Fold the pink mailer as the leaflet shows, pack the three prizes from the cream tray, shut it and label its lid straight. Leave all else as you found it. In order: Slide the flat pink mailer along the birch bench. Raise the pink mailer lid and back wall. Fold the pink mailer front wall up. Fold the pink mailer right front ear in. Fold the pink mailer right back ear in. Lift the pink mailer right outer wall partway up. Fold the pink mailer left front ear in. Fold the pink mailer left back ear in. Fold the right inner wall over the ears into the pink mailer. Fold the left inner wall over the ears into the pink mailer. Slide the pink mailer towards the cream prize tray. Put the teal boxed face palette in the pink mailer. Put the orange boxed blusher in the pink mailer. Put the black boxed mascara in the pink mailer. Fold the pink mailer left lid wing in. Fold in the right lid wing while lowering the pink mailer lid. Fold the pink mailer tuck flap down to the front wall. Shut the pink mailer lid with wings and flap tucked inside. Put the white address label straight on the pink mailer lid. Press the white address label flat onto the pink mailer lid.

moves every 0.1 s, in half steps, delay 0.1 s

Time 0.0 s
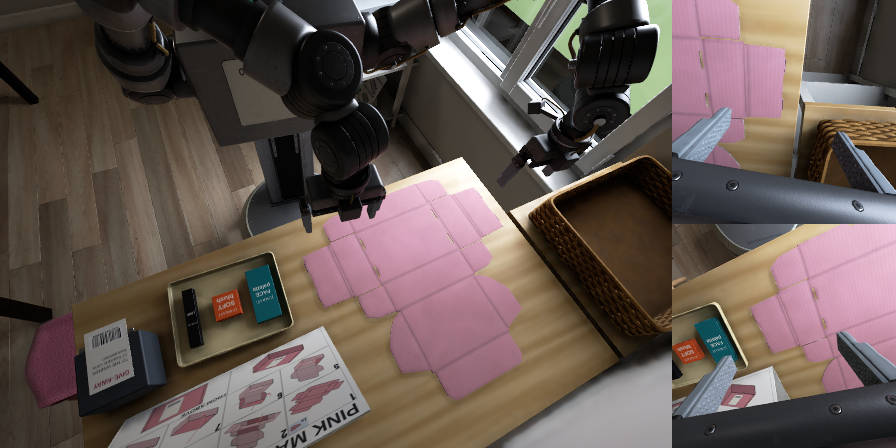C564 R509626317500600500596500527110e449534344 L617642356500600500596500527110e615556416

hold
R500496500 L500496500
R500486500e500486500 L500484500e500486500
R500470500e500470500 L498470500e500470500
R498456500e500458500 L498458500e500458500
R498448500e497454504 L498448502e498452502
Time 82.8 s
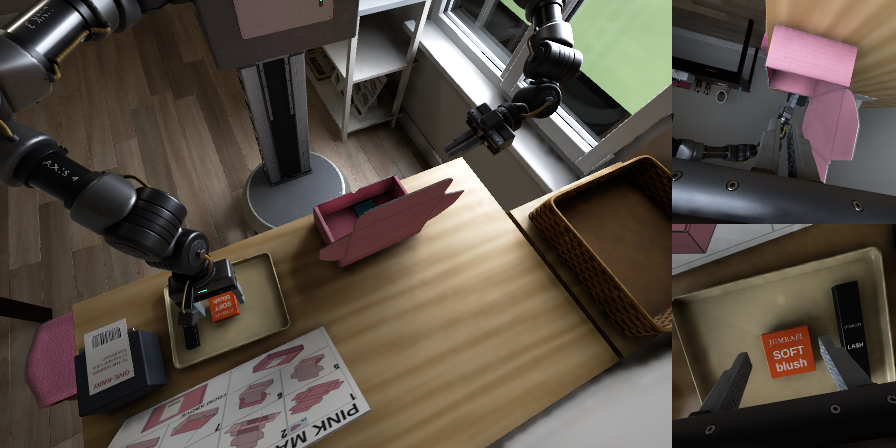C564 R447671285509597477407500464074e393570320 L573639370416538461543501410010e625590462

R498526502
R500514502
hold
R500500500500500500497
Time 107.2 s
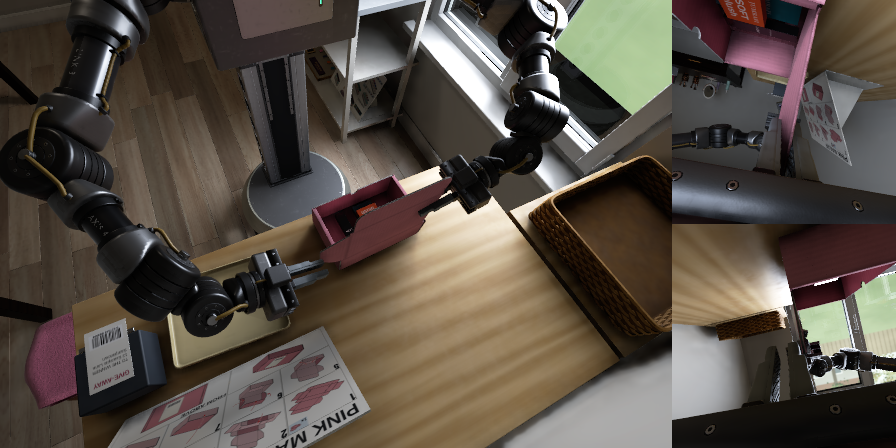C564 R503642300583537541457498590005e403598321 L550638330416537460543502410008e612597423

R503508539498500500529e473510506
R504500541e475508504
R516494543500500500525
R527488536
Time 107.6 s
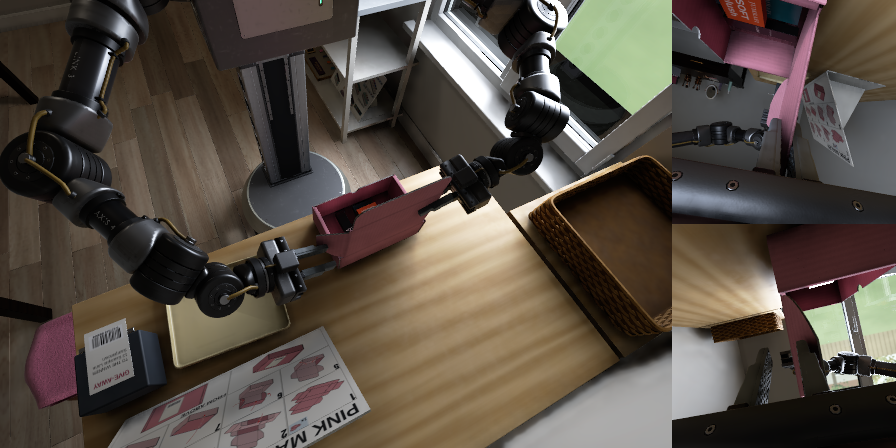C564 R505643307584537540457499590033e399600323 L550638331415537462542502409008e612597422

R534480533500498500503
R534476531
R536476529500500500490
R537480525
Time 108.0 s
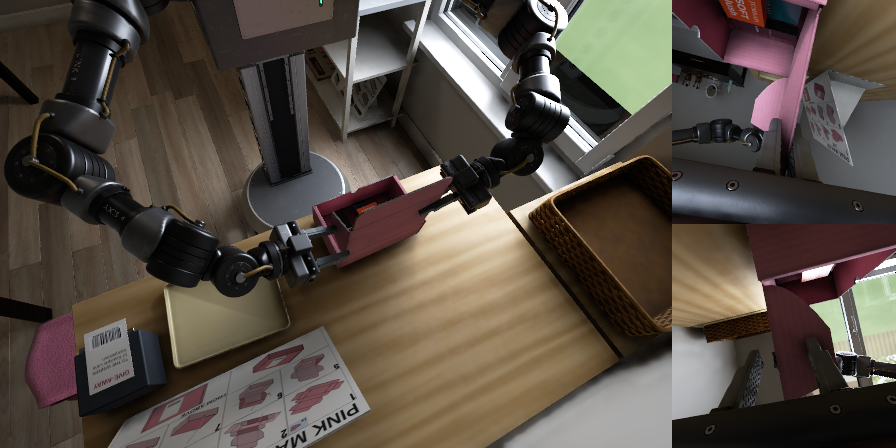C564 R511640314583537541456499590048e400602323 L550638330416537461543502410008e612597423

R542486520500500498476
R543494512
R539500508500498500490
R532502501500500500485
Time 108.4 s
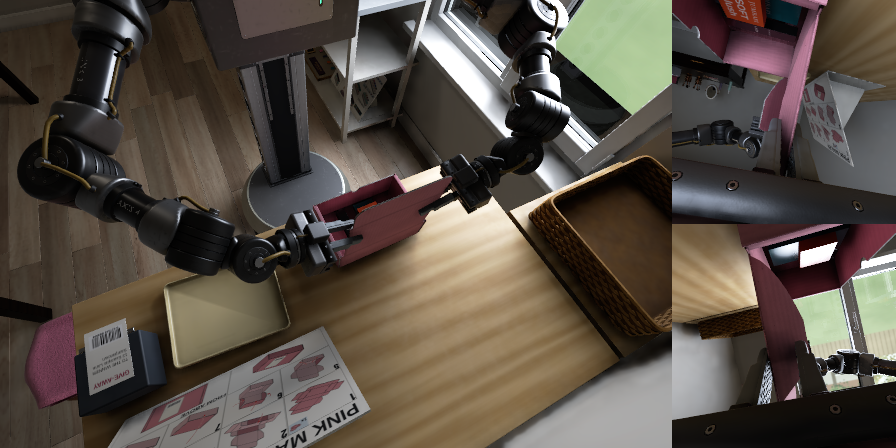C564 R519637318584537541457499590025e405602322 L550638331416537462542502409008e612597423

R521504497500500500480
R510504501
hold
hold
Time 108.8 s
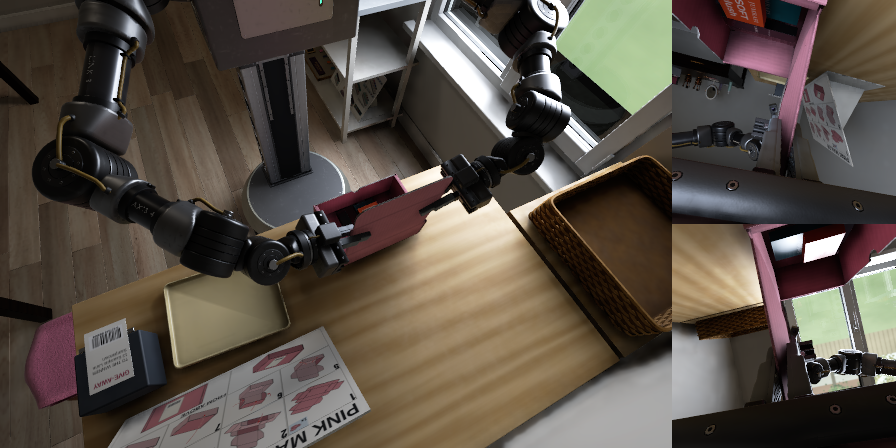C564 R523637317583537542456499590008e410602322 L551638331416537462542502409008e612597423

hold
hold
R504504513487502494500 L493502507487496494500
R501506524475502488500 L490504517475496488500
R497508532470504486500 L486506524468496485500
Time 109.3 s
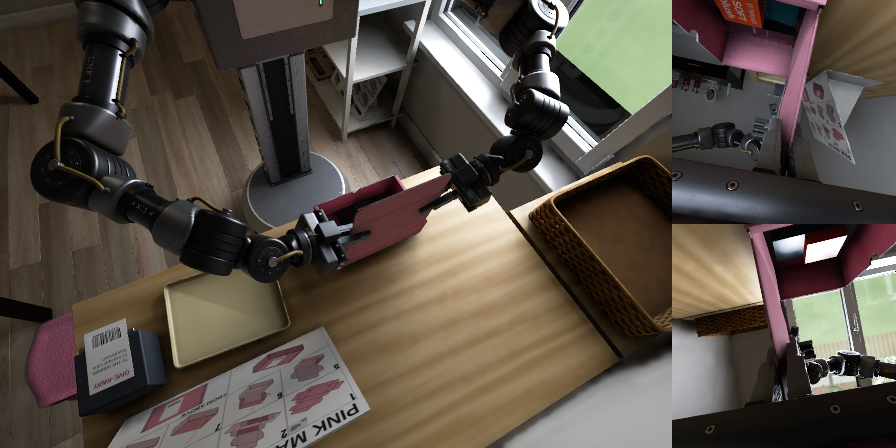C564 R523637319584537540455505589008e409602322 L550638332417537459542495410008e613597424

R499510532470504486500 L488508525468496485500
R498512530470502486500 L487510522468496485500
R498512528470502486500e466518511 L485510520468496485500e512514540
R496514528470502484500e468520512 L483512520468496485500e509514538
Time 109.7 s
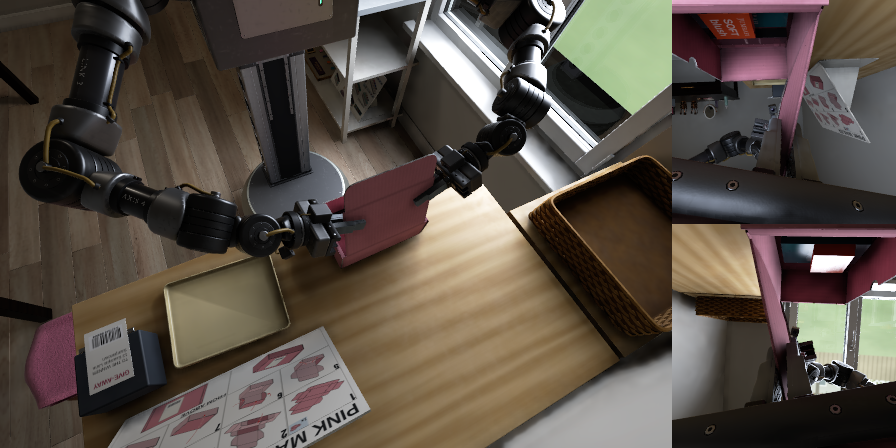C564 R521638324588536531458530585008e401606324 L549639338421536450541470414008e616600433

R496516528470502484500 L483514520469496488500e507518535
R496518528470502484500 L483516520467496487500
R496518526470502484500 L483516518469498488500
R497520524472502484500 L483518518469498488500
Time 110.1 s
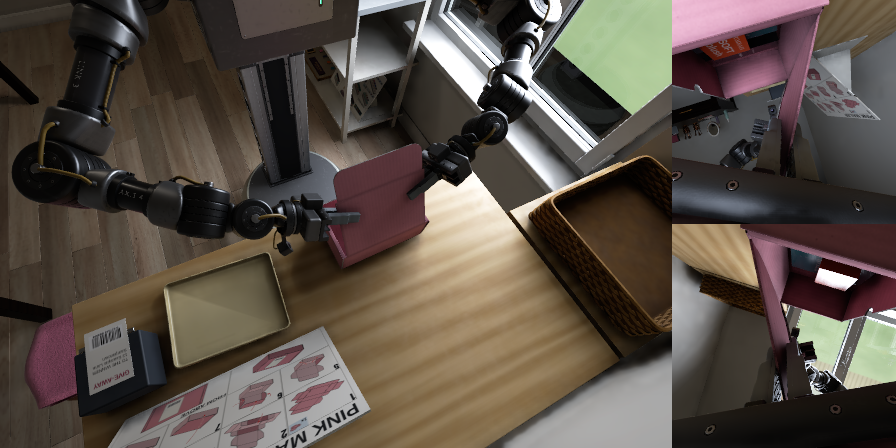C564 R519641329592532523462554576008e394609326 L547642342426533442536446424008e618602441

R497520524472502484500 L484520516469498488500
R497522524470502482500 L484520516467498487500
R497520522472502484510 L484520514469498489500
R500514514484502488508 L487514508481498493500
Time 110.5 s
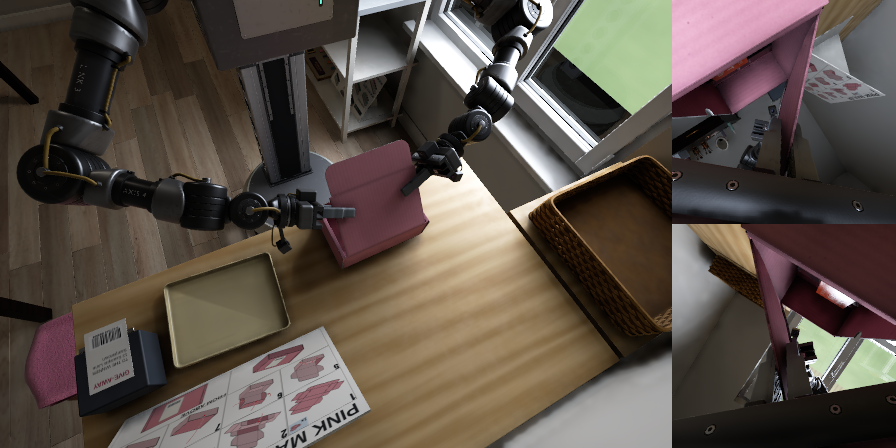C564 R517645333595527516469573561008e389615330 L545646346429527435529427438008e618607447

hold
hold
R498502500500500500510
R482508497500500500500
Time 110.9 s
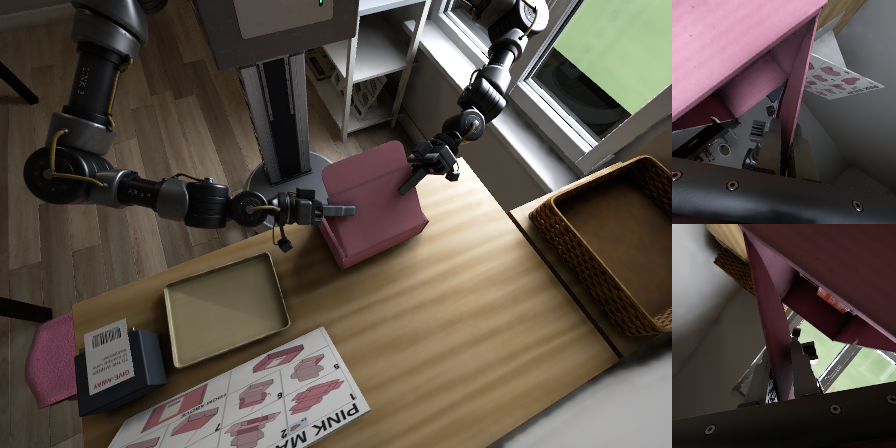C564 R517646334596524514472577558016e388618332 L544647347431526433528423442008e618609448

R465512493
R446510482
R437502475498500500495
R438488479489498506500 L502500500
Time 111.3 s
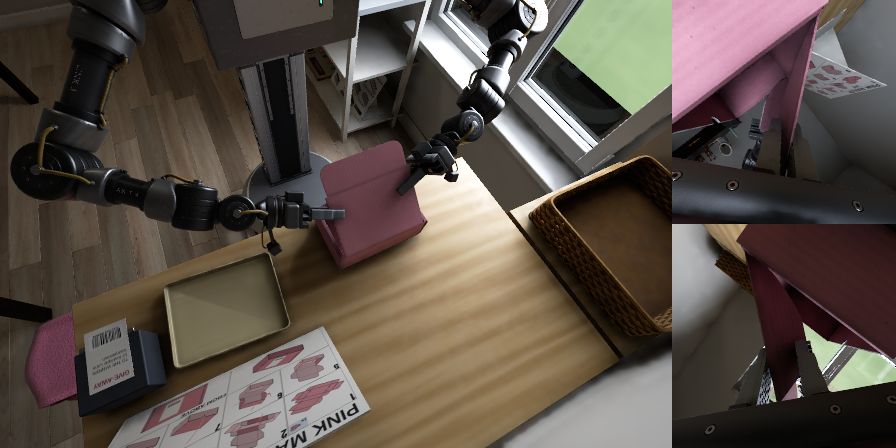C564 R509648332596524514473577558026e383617334 L543647347430525433527423442008e618609448

R451470493478498513489e456444494
R474448512465496517500
R494434527456496522494
R503430535454494526500
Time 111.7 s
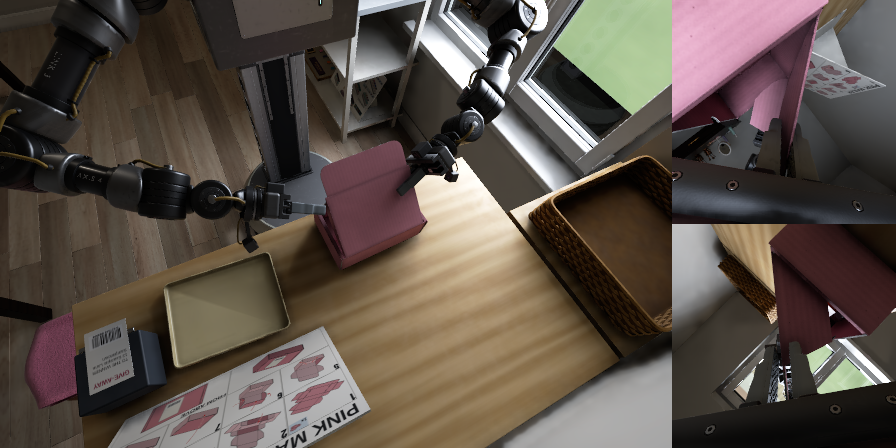C564 R501640332593535511464583542007e375607333 L543647347430525433528423442008e618609448

R507430535452494525495
R525436540456496522500
R546448545463496519500 L500500500500500502500
R574472547478498513500e627450458
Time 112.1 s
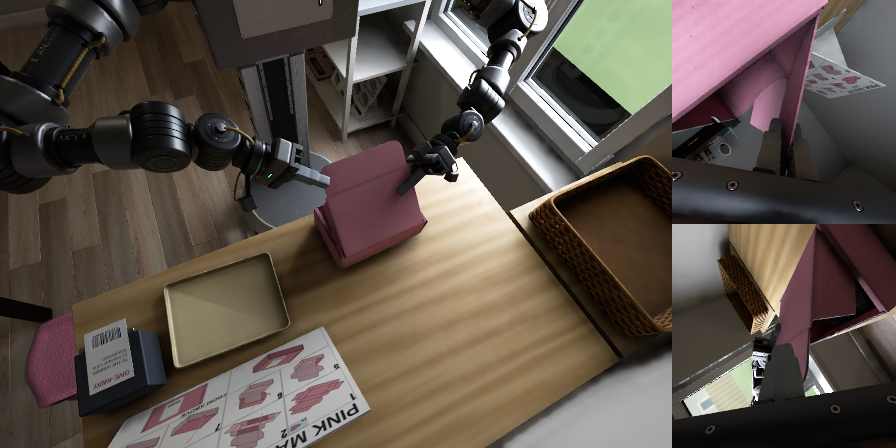C564 R504626340586552499449585513000e382593325 L543647347430525433528423442008e618609448

R594490548489500508500e642464466
R602500549495500505500
R596504548497500504500
R571514553498500502500
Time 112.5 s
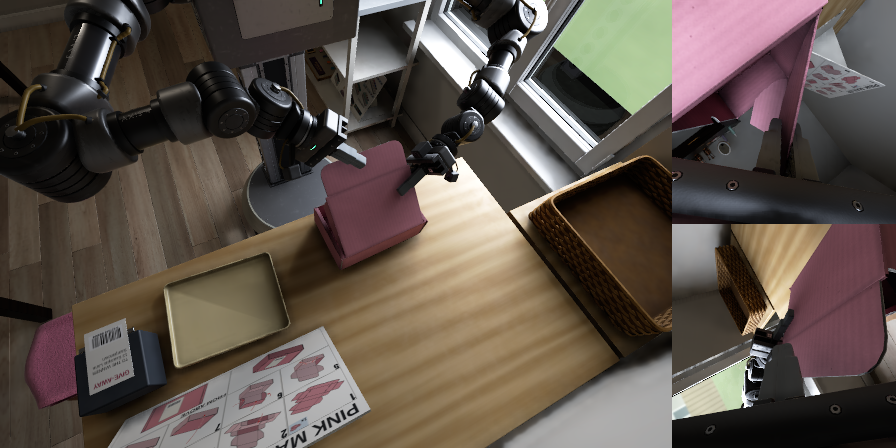C564 R523624350582556495444583505000e410586318 L543646347430525433528423442008e618609448

R545526555
R517540551
R502552543 L500502500
R499562536500500500500
